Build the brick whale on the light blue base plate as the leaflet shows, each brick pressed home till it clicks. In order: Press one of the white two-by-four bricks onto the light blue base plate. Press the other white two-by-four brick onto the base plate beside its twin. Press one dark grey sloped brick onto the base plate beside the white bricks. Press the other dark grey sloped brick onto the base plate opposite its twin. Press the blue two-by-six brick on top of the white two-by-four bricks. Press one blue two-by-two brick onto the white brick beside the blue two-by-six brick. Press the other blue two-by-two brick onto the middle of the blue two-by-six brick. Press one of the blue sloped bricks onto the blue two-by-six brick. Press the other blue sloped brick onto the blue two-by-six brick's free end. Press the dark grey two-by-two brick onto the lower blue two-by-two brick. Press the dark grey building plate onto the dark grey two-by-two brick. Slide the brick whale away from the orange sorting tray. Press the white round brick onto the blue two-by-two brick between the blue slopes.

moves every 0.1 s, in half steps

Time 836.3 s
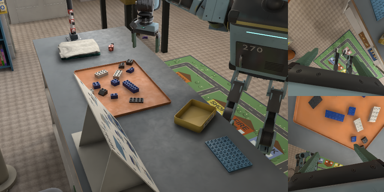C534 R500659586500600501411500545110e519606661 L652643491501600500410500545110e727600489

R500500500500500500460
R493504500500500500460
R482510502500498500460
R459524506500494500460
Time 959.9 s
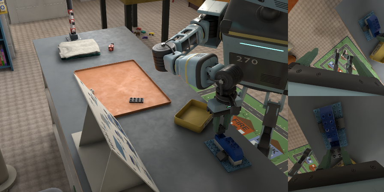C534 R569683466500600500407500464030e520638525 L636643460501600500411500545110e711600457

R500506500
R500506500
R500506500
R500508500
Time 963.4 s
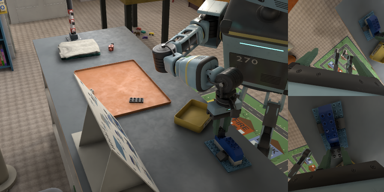C534 R569686465500600500407500464030e520639525 L636643460501600500411500545110e711600457

hold
hold
hold
R499492502501500498534
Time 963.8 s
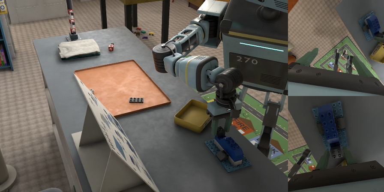C534 R569686466500600500407500464043e520639525 L636643460501600500411500545110e711600457

R499480502
R489464509500502500500
R473450525500506500500
R451450544500508500500e452472542
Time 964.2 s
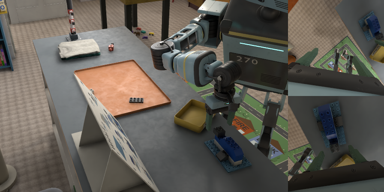C534 R566679468500600500406500466077e517636527 L636643460501600500411500545110e711600457

R429466561500508500500
R418486570500510500500
R417496572500512500500
R417500572502512501500
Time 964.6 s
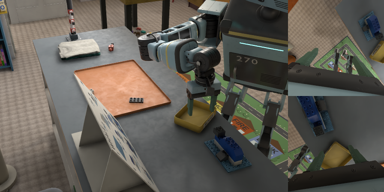C534 R550674482500600499404500473077e504634542 L636643460501600500411500545110e711600457

R417502572502512501500
R417500572500514500500e455496595
R416500573500514500500e460492601
R416500573502514501500e468492600
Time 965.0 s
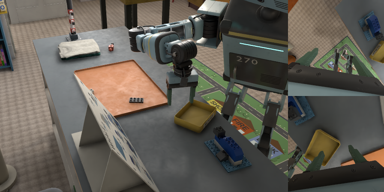C534 R532674498500600499402500483077e494634563 L636643460501600500411500545110e711600457

R417500572503514499500e477494598
R417502572501514498500e483494602
R415500571500514500500e490492600
R417500572500512500500e497490597
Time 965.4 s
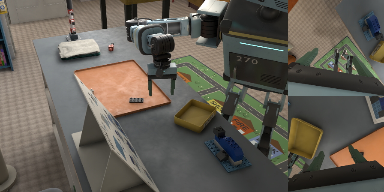C534 R514674513501600500400501493077e490632585 L636643460500600500411500545110e711600457

R417502572502512501500e502488593
R418506570502512501500
R419516568500510500500
R432532558500508500500
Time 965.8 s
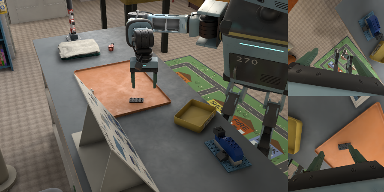C534 R497676528501600500400501501077e491630605 L636643460500600500411500545110e711600457

R453550541500508500500
R476552520
R490540508
R499524502501502503500
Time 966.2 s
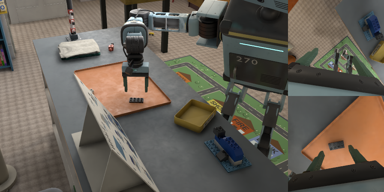C534 R490686534501600500400501505077e493631611 L636643460501600500411500545110e711600457

hold
R501502498500500500500
hold
hold
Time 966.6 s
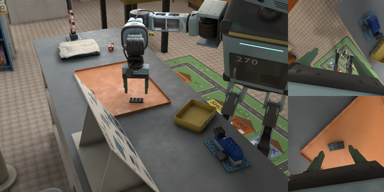C534 R490687534500600500400500505077e493631611 L636643460501600500411500545110e711600457

R500500500
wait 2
R500512500
R499526497
R499536497
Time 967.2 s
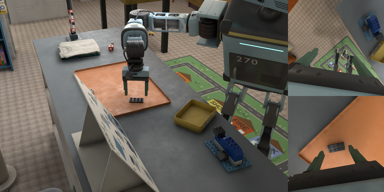C534 R490690534500600500400500505077e493632611 L636643460501600500411500545110e711600457

R500540500
R500538500
R500530500
R500518500
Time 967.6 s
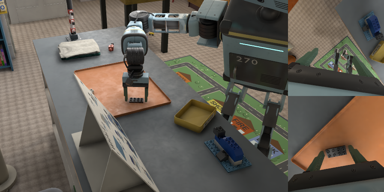C534 R490698534500600500400500505077e493633610 L636643460501600500411500545110e711600457

R500508500
hold
hold
R500500500500500500460
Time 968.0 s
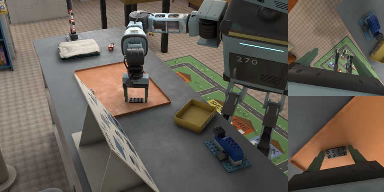C534 R490698534500600500400500505076e493633610 L636643460501600500411500545110e711600457

R500500500500500500460
R500500500500500500460
R500500500500500500490
R500500500500500500490
R500500500500500500490
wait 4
R500486500
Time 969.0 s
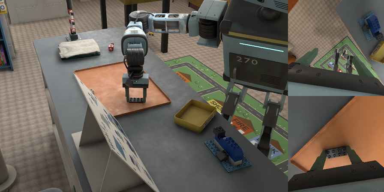C534 R490698534500600500400500505063e493633610 L636643460501600500411500545110e711600457

R501470498
R507442493500498500500
R516420487500496500500
R532412474500492500500
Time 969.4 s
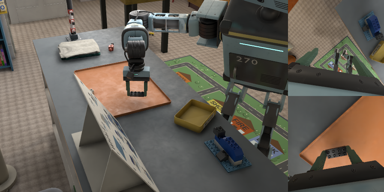C534 R492687532500600500400500504063e492632610 L636643460501600500411500545110e711600457

R546420461500488500500e489490452
R564446445500488500500e488494429
R578472432500488500500
R587492426500488500500
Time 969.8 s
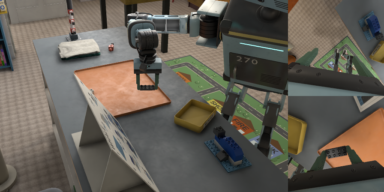C534 R505675521500600500400500495063e490631596 L636643460501600500411500545110e711600457

R587498426500486500500
R587500426501486498500
R585500425501486498500e513506395
R586500423498486499500e521502395
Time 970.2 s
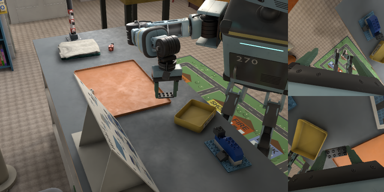C534 R523674505500600501401500485063e491634573 L636643460501600500411501545110e711600457

R588500424497486501500e529502394
R587500426500486500500e535506398
R587498426500486500500e544502400
R585500425498488499500e548498405
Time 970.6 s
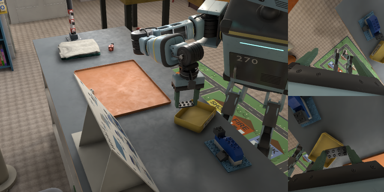C534 R542674489500600501403500475063e499634551 L636643460501600500411500545110e711600457

R587502426498488499500
R587500426500490500500
R584502427500492500500
R576514435498492499500
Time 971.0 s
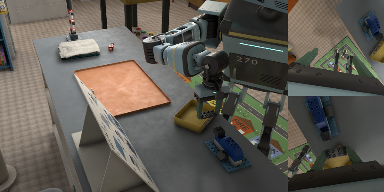C534 R560674473500600501405500468063e512634531 L636643460501600500411500545110e711600457

R559524448498492499500
R536528469
R515526486
R502516497
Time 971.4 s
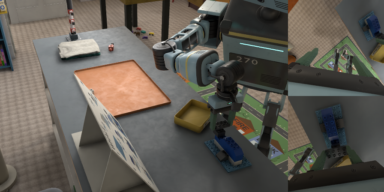C534 R569680465500600501407501464063e520636524 L636643460501600500411500545110e711600457

hold
R499500502
hold
R500500500
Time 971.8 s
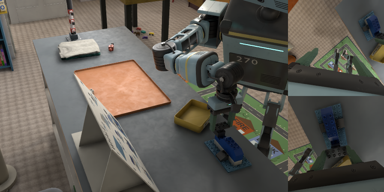C534 R569680466501600500407501464063e520637524 L636643460501600500411500545110e711600457

hold
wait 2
R500502500500498500500
R498506499
R498506499
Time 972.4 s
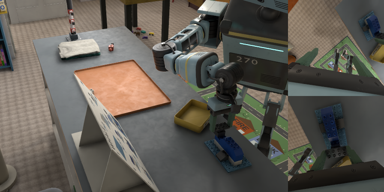C534 R569681465501600500407501464063e520637524 L636643460501600500411500545110e711600457

R500506500
R500506500
R500508500e499496502
R500514500
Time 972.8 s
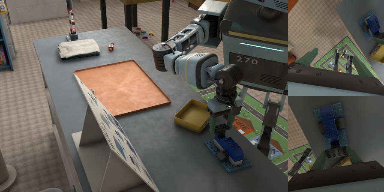C534 R569682465500600500407501464063e520637525 L636643460501600500411500545110e711600457

R500520500
R500526500
R500530500
hold
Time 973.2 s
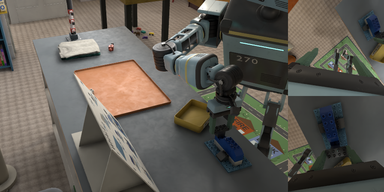C534 R569683465501600499407500464063e520638525 L636643460501600500411500545110e711600457

hold
R500516500
R500506500
R500502500
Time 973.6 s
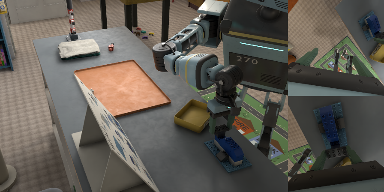C534 R569683465500600500407500464063e520638525 L636643460501600500411500545110e711600457

hold
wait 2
R501502503500500500512
hold
R500502500
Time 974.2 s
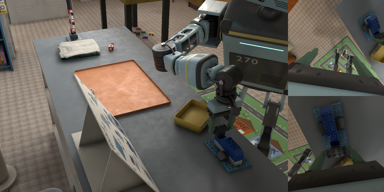C534 R569684466500600500407500464075e520638525 L636643460501600500411500545110e711600457

hold
R500498500500500500470
R499488502
R495474504500502500500
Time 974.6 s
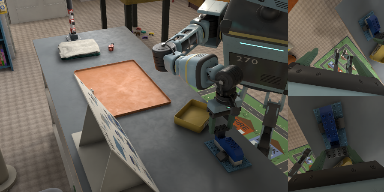C534 R569683466500600500407500464063e520637525 L636643460501600500411500545110e711600457

R478456514500506500500
R456444526500512500500
R426454544500518500500
R405476558500520500500e430488574
